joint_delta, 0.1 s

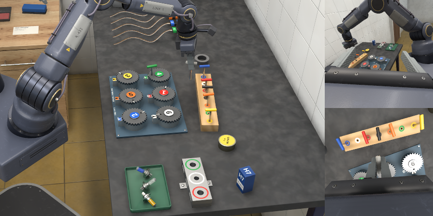R joints -16 51 -56 66 19 63 29, 592 -386 168, 9 -13 -99, -84 -54 -1, 9. L joints 13 21 7 103 58 90 40, 398 78 366, -19 -98 -7, -94 20 -28, 110. Torso joints 515. Camera -715 -1305 1271, 60 48 -63, 64 -76 3

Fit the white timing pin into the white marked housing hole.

R445432475641471437480491 L500500500500500499500500
